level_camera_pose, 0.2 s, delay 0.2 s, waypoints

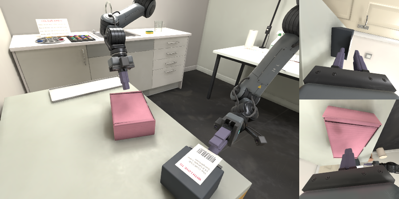R -87 310 619, 23 87 -44, 84 5 54, 0. L 203 362 346, -72 14 -68, -10 -99 -10, 30. Base. Camera 441, 2 51 86, 100 -4 0
R478577405523587456584505554000 L551591336428514432490401490030 B500500500

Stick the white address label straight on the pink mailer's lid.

R478577405524586455584505554001 L546591332
